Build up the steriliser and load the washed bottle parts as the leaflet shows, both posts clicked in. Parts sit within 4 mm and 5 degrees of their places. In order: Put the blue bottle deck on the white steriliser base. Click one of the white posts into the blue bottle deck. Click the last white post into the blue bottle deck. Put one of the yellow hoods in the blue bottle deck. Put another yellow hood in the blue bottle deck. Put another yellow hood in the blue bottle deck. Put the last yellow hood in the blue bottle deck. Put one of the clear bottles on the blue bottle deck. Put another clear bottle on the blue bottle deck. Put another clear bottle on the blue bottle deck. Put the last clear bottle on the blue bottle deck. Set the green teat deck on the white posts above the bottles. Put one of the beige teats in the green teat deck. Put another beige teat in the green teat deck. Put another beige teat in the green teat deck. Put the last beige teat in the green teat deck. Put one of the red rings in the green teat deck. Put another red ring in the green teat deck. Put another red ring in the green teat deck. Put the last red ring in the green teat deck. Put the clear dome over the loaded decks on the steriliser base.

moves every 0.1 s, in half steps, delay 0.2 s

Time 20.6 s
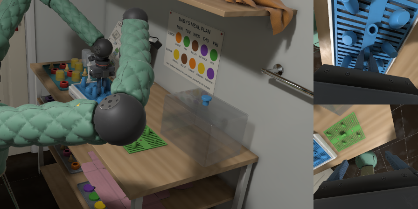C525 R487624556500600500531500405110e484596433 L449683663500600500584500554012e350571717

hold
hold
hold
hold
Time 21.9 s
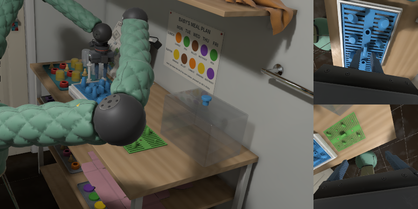C525 R486624556500600500531500405110e484596433 L447665667500600500590499543029e339569717

L479494542500538502500
L479494544500540500500
L479492544502538500500
L479494544502538500500
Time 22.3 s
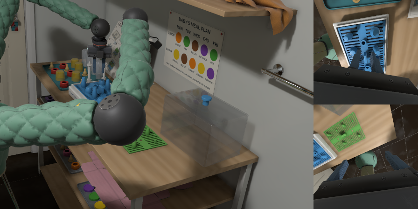C525 R487624556500600500531500405110e484596433 L442663678500600500599500512029e327582724

L481494543500538500500
L479494544500538502500
L479494544502538501500
L479494544502538500500
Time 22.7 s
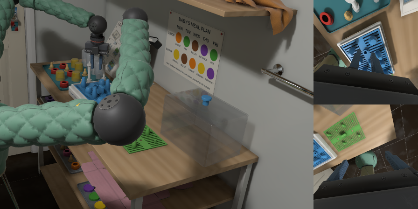C525 R486624556500600500531500405110e484596433 L438662688500600500599500484029e319591728

L479494542500538500500
L479494544500538502500e483546514
L479494544500538500500e484544512
L479496544500538500500e483538508
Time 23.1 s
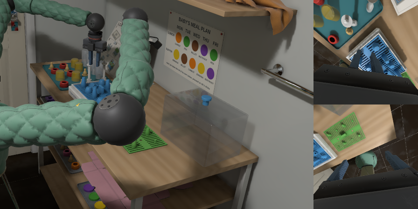C525 R486624556500600500531500405110e484596433 L434662698500600500590500456029e312602731

L479494544502538500500e485534506
L479496542502538501500e487538507
L479498542502538501500
L481502541500536500500
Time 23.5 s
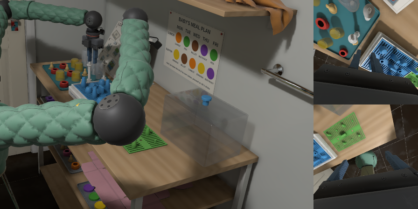C525 R487624556500600500531500405110e484597433 L431661707501600500576500435029e307611733

L482502539500534500500
L485500530500526500500
L488500519502518501500
L494498508502510501500
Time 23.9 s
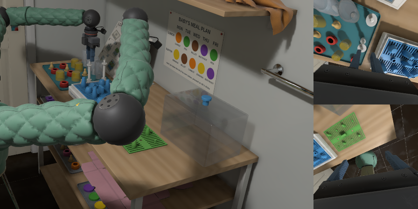C525 R487624556500600500531500405110e484596433 L427662716501600500556500417029e303622734

hold
L498496499500500500500
hold
hold
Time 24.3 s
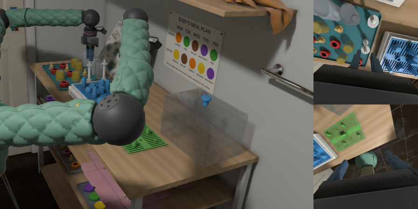C525 R487624556500600500531500405110e484597433 L426663718500600500551500414029e302625734

hold
hold
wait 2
L499506496
L500514498
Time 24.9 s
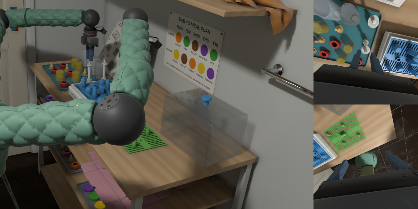C525 R487624556500600500531500405110e484596433 L426663718500600500551500414029e302625734

L498522499
L498524499
L498516499
L498506499
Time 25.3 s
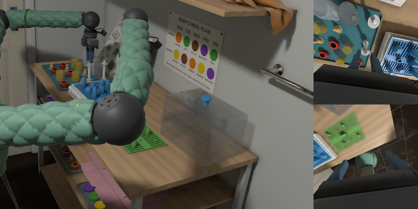C525 R487624556500600500531500405110e484596433 L426667718500600500551500414029e302627735

hold
hold
L498496499500500500471
hold
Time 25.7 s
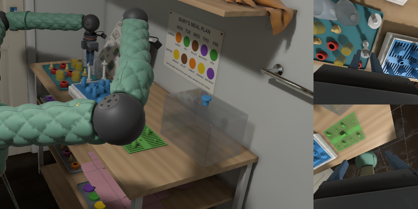C525 R487624556500600500531500405110e484596433 L426669718500600500551500414029e302628735

hold
hold
L497496497
L497486497
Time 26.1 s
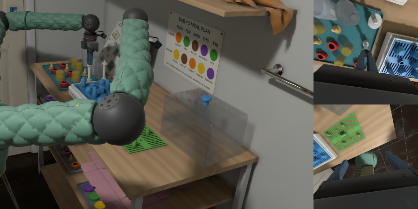C525 R487624556500600500531500405110e484596433 L426669718500600500551500414008e302628735

L499470496
L499446496
L501426494
L506418480
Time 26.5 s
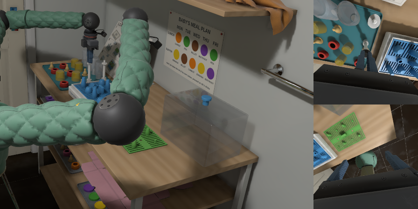C525 R487624556500600500531500405110e484596433 L426663718500600500551500414008e302625734

L512424464e524422490
L522436444
L532454427
L537462413
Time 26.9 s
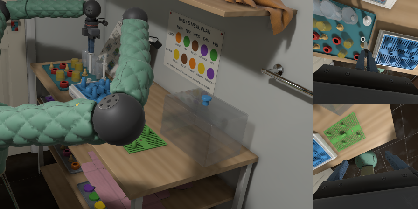C525 R486624556500600500531500405110e484597433 L428649713500600500551500414008e304614733

L538468407
L540474406
L541478404e570420473
L541486404
